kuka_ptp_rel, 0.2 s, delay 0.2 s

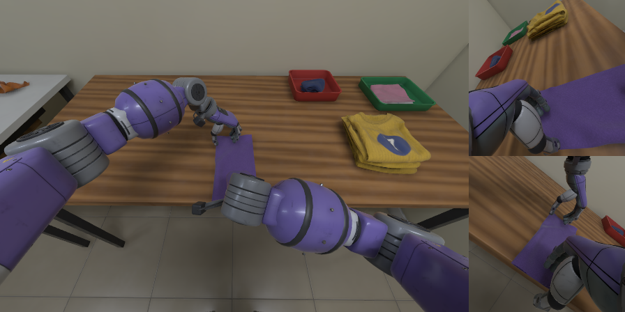R joints 62 23 -69 126 10 -103 72, 386 -2 33, -7 0 -100, 100 2 -7, 50, tips 15 15 124, 20 79 126, 4 80 126, -13 80 121. L joints 94 20 -74 60 84 -58 -36, 608 32 37, -4 9 -100, -37 92 10, 50, tips 15 -15 124, 21 -80 126, 4 -79 125, -13 -79 121. Torso joints 412. Base. Head 0 52. Camera 168 0 506, 62 0 -78, 0 -100 0

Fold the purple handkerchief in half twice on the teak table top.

R: PTP_REL {A1 -1.62, A2 4.30, A3 -2.77, A4 3.44, A5 -6.30, A6 4.60, A7 0.23}
R: GRIP(49.9)
L: PTP_REL {A1 -3.03, A2 6.85, A3 1.21, A4 10.70, A5 -3.20, A6 5.41, A7 6.31}
L: GRIP(49.9)
